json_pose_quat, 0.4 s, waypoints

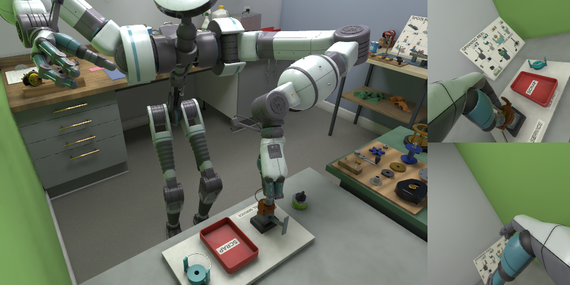R 595 -348 519, 57 73 -38, 82 -54 19, 119, tips 21 -14 152, 30 130 154, 6 130 155. L 726 48 135, 0 2 -100, -97 24 1, 5, tips 19 -40 153, 24 -77 155, 9 -54 89. Base. Camera 1271 -335 735, -78 31 -54, 37 93 0
{"right": {"position": [0.595, -0.348, 0.519], "rotation": [0.190, -0.706, -0.439, -0.522], "gripper": 0.119, "thumb": [0.021, -0.014, 0.152], "index": [0.030, 0.130, 0.154], "middle": [0.006, 0.130, 0.155]}, "left": {"position": [0.726, 0.048, 0.135], "rotation": [0.006, -0.616, 0.788, 0.010], "gripper": 0.005, "thumb": [0.019, -0.040, 0.153], "index": [0.024, -0.077, 0.155], "middle": [0.009, -0.054, 0.089]}, "base": [0.000, 0.000, 0.000]}

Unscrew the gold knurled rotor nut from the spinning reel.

{"right": {"position": [0.595, -0.349, 0.518], "rotation": [0.191, -0.707, -0.439, -0.521]}, "left": {"position": [0.726, 0.047, 0.136], "rotation": [-0.001, -0.380, 0.925, 0.004], "gripper": 0.004, "thumb": [0.021, -0.041, 0.153], "index": [0.023, -0.075, 0.155], "middle": [0.009, -0.054, 0.092]}}
